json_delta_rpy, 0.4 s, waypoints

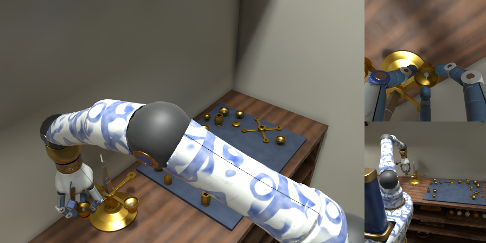R 627 127 113, 0 -1 -100, 92 39 0, 36, tips 0 -23 147, 23 14 146, -24 14 146. Base. Camera 54 382 802, 53 -60 -60, -77 -64 -3

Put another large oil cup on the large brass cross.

{"arm": {"position": {"x": 0.3, "y": 0.1, "z": -5.7}, "rotation": {"roll": 0.0, "pitch": -0.1, "yaw": 0.0}, "grip": 0.15, "thumb": {"thumb_x": 0.0, "thumb_y": 10.7, "thumb_z": -4.0}, "index": {"index_x": -12.5, "index_y": -7.9, "index_z": -5.2}, "middle": {"middle_x": 13.2, "middle_y": -7.6, "middle_z": -5.3}}, "base": {"forward": 0.0, "left": 0.0, "turn_left": 0.1}}
